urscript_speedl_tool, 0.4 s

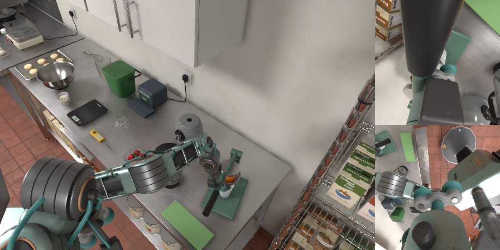R -169 476 205, -5 99 16, -49 12 -86, 40. L 128 971 586, 24 97 -7, -88 25 40, 40. Camera 1181, 0 71 70, 100 0 0

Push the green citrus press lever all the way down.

speedl(in_tool([0.001, 0.000, 0.000, 0.00, 0.00, 0.00]), a=5) # right
rq_move(0) # right
speedl(in_tool([0.002, 0.068, -0.036, 0.00, 0.00, 0.00]), a=5) # left
rq_move(0) # left
